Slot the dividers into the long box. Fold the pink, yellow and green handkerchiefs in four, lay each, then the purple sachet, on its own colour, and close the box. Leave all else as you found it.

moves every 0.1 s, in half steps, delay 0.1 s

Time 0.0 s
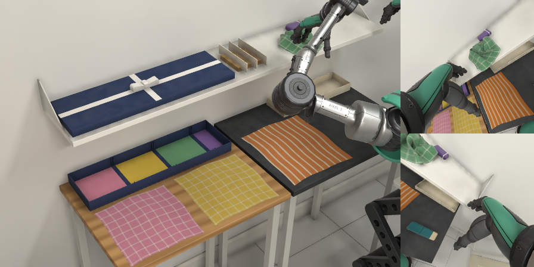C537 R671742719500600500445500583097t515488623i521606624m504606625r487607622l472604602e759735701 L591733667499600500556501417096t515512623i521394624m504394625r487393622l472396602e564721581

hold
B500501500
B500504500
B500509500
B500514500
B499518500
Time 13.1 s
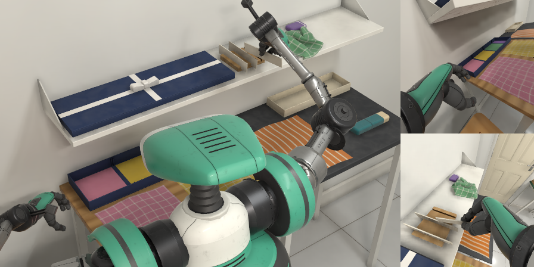C537 R556739660474588540583499556000t514537625i523549625m507554625r491541559l479540554e600740570 L407805552539588526504527404050t515486624i524421625m506421625r490460566l478461559e389752434

R513568381t503510497i501500500m499497498r499501499
R495594407
R475622436
R461640457
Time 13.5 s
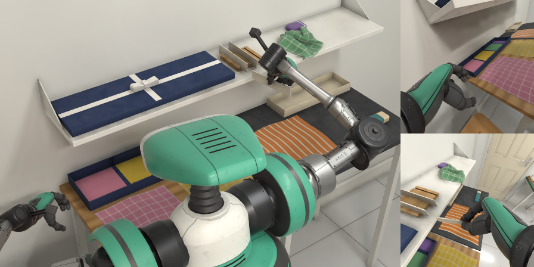C537 R557757637474588540583499556000t515537625i525550625m506554625r490542559l479540554e613743555 L407804552539588527504527404050t515486624i524421625m506421625r490460566l478461559e389752434

R454648467
R452644472i499499499m500497499
R443636484
R430626501
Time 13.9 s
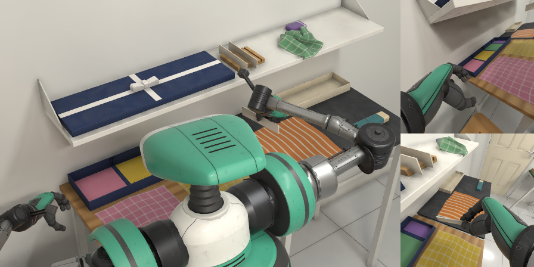C537 R547786631474588539583499556000t515537625i524550625m506554625r490542559l479540554e612744556 L407805552539588526504527404050t515486624i524421625m506421625r490460566l478461559e389752434

R414614526e434530581
R402600549
R401576571504500502500
R406562581506500504500
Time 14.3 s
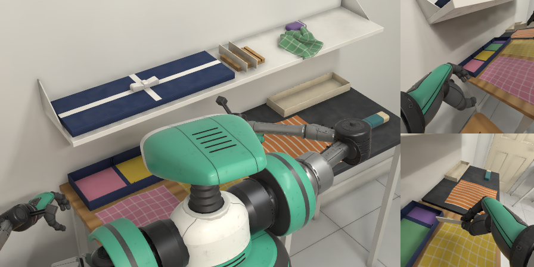C537 R531805638474588539583500556000t515537625i524550625m506554625r490542559l479540554e596751573 L407804552539588526504527404050t515486624i524421625m506421625r490460566l478461559e390751434

R415538596510500507500
R422522603510500507500
R435512599510500505500
R446508584508500503500
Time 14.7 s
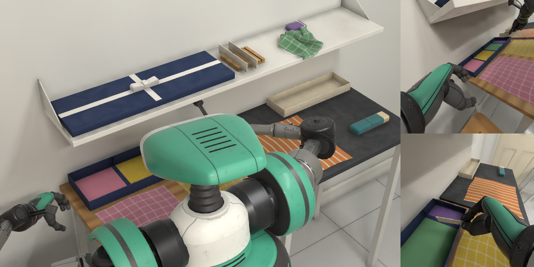C537 R514813657471585543583500556000t515537625i524550625m506554625r490542559l479540554e577757582 L407805552539588526504527404050t515486624i524421625m506421625r490460566l478461559e390751434

R461506563
R475504542
R488500525
R495498514
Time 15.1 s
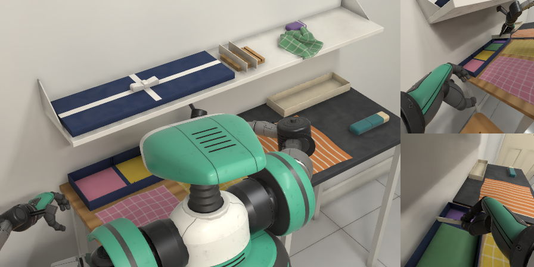C537 R506816669470584545583500556000t515537625i524550625m506554625r490542559l479540554e566759584 L407805552539588526504527404050t515486624i524421625m506421625r490460566l478461559e389752434

hold
hold
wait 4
R502496500
hold
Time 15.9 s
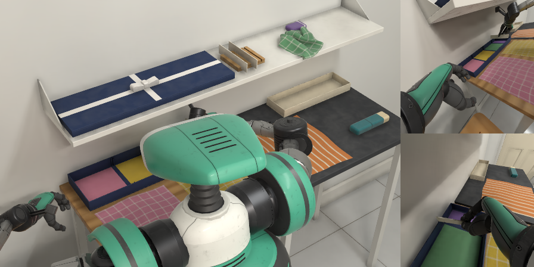C537 R506815670470584545583500556000t515537625i524550625m506554625r490542559l479540554e566759585 L407805552539588526504527404050t515486624i524421625m506421625r490460566l478461559e390752434

R500498500
hold
hold
R500500500500504504500
R500498500497512508500
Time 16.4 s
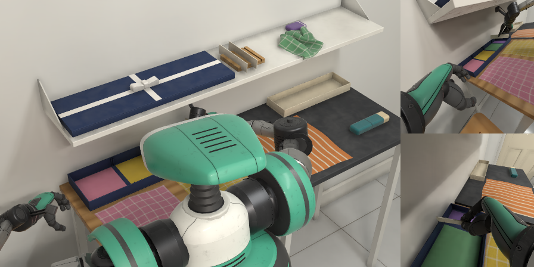C537 R506815670470584545583500556000t515537625i524550625m506554625r490542559l479540554e566759585 L407805552539588526504527404050t515486624i524421625m506421625r490460566l478461559e389752434

R500498502497518512500
R500498504495522514500
R500500502495518514500
R500498502497510508500
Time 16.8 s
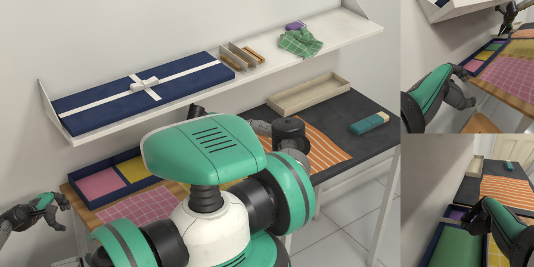C537 R506815670468582547590510543000t515537625i524550625m506554625r490542559l479540554e563760585 L407805552539588526504527404050t515486624i524421625m506421625r490460566l478461559e390752434

R500500500500504502500
hold
hold
R502502502
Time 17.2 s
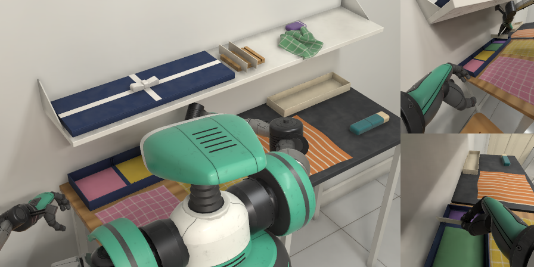C537 R506815670469582548590510542000t515537625i524550625m506554625r490542559l479540554e563760585 L407805552539588526504527404050t515486624i524421625m506421625r490460566l478461559e390752434

R502506504498500500500
R502512504
R502514502498502498500
R504514500
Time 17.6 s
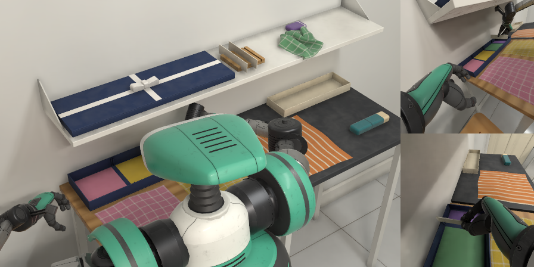C537 R506817671469583547591511541000t515537625i524550625m506554625r490542559l479540554e562761585 L407805552539588526504527404050t515486624i524421625m506421625r490460566l478461559e390752434

R504512498498502498500
R504508498
R502504496
hold
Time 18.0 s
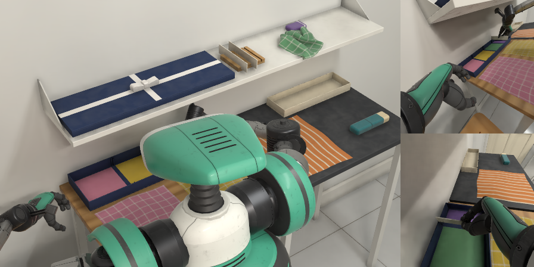C537 R507819671470584546591510540000t515537625i524549625m506554625r490542559l479540554e561761585 L407805552539588526504527404050t515486624i524421625m506421625r490460566l478461559e390752434

hold
R502500500
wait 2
R500500500502502502500
R500502500
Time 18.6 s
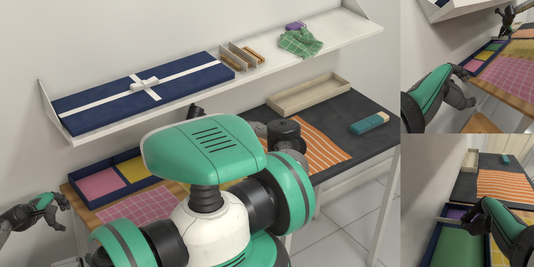C537 R507819671470583547591510540000t515537625i524550625m506554625r490542559l479540554e561761585 L407805552539588526504527404050t515486624i524421625m506421625r490460566l478461559e390752434

R500506502498502500500
R500506504494502498500
R498504506492502495500
R498502504494500496500
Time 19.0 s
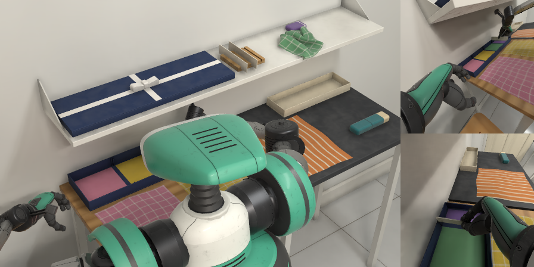C537 R507821672472585544592510538000t515537625i524549625m506554625r490542559l479540554e559762585 L407805552539588526504527404050t515486624i524421625m506421625r490460566l478461559e390752434

R498502502496500498500
hold
hold
hold
R502502500
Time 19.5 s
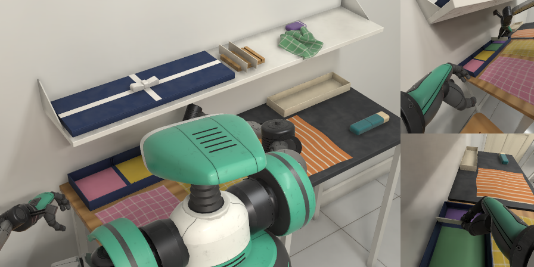C537 R507821672473586543592510538000t515537625i524549625m506554625r490542559l479540554e557762585 L407805552539588526504527404050t515486624i524421625m506421625r490460566l478461559e390752434

R502504500
R500504500
R500502500
R500502498
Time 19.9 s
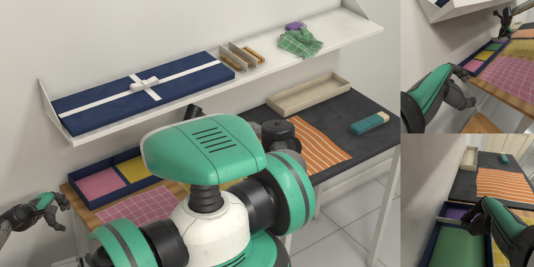C537 R507822672473586543592510538000t515537625i524549625m506554625r490542559l479540554e557762585 L407805552539588526504527404050t515486624i524421625m506421625r490460566l478461559e390752434

hold
hold
hold
R500502500t503515495i499497499m500494497
R500508500t504522492i498494497m499491495
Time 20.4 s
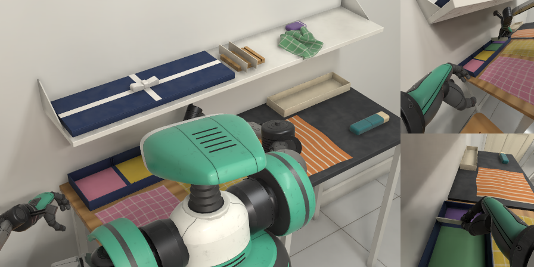C537 R507822672473586543592510538000t515538625i524550625m506554625r490542559l479540554e557762585 L407805552539588526504527404050t515486624i524421625m506421625r490460566l478461559e390752434

R500516500t504524491i497492497m499490495r500501499l500501499
R500522500498500498500r500501498l500501498
R500524500m499490495
R498520500i498491496r500501498
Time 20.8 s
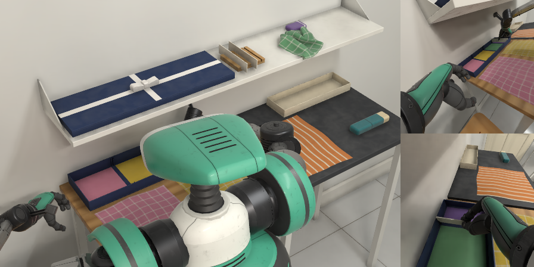C537 R507826672473587543592509538000t515539624i523550626m506554625r490543557l478541552e556764585 L407805552539588526504527404050t515486624i524421625m506421625r490460566l478461559e390752434

R500512500
Rt504517494i498493498m500492496
Rt501506498i499498500m500497499r500499500
Rt500500499i500501500m500501500r500499501
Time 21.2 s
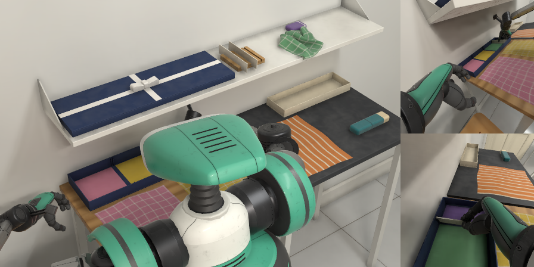C537 R507828672474586543592509538000t515539625i524550626m506554625r490543556l478541551e555764585 L407805552539588527504527404050t515486624i524421625m506421625r490460566l478461559e390752434

Rt500499500i500502500m500502500
Rt500499500i500503501m500502500
Rt500499500i501508502m500503500
Rt500496499i501509500m500506500r500500501l500500501
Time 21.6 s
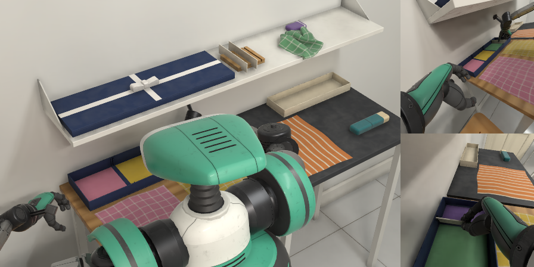C537 R507828672474587542592509538004t514536625i523552626m506556625r490542557l478541552e555764585 L407805552539588526504527404050t515486624i524421625m506421625r490460566l478461559e389752434

Rt501493499i500512499m500507500r500498503l501498503
Rt501496500i500508499m500505500r500498506l501498505
Rm500502500l500500504
Ri500501500r500500504l500500502
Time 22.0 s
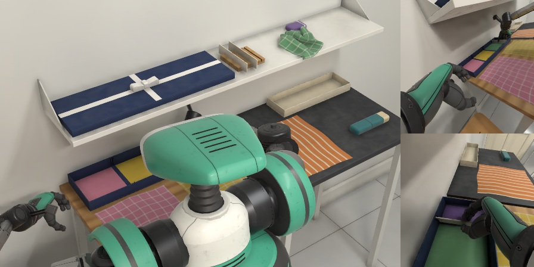C537 R507828672474587542592509538017t515531624i524562626m506562625r490540562l479539555e555764585 L407805552539588526504527404050t515486624i524421625m506421625r490460566l478461559e390752434

R500492500r500500502l500499502
R502482498r500500502l501499503
R507464490r500500502l500500502
R516454479500498498500
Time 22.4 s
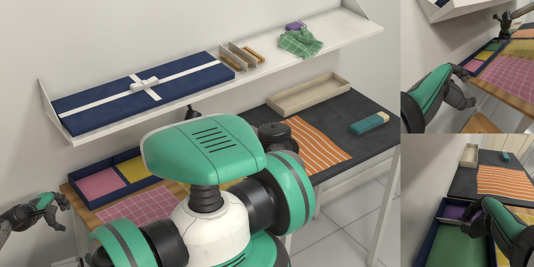C537 R507826672474587543592509538017t515531625i524563626m506562625r490540565l479539559e557763585 L407805552539588526504527404050t515486624i524421625m506421625r490460566l478461559e390752434

R539454455500492496500l500500501e581470494
R564464426500486494500e616468480
R585472402501482492500
R592476392501480490500
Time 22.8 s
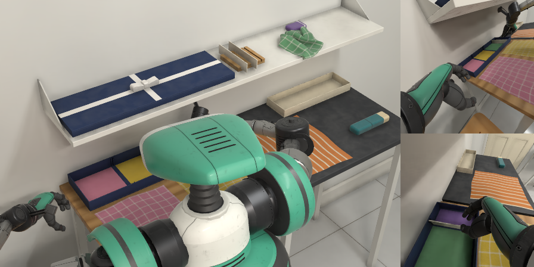C537 R516817661474587542590506544017t515531625i524563626m506562625r490540566l478539560e578757582 L407805552539588526504527404050t515486624i524421625m506421625r490460566l478461559e389752434

R592466400501482492500
R582448420501484492500
R567416457
R553386490498494498500
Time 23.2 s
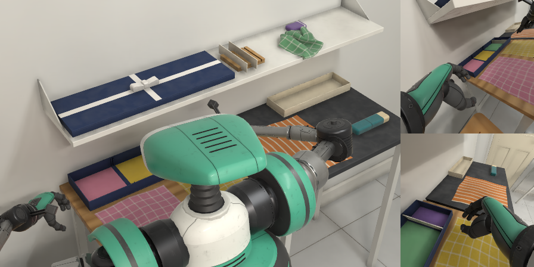C537 R534808643474588540584500554017t515531625i524563626m506562625r490540566l478539560e600750570 L407805552539588527504527404050t515486624i524421625m506421625r490460566l478461559e390752434

R543364513
R540356523
R540354525500500498500
R540356525
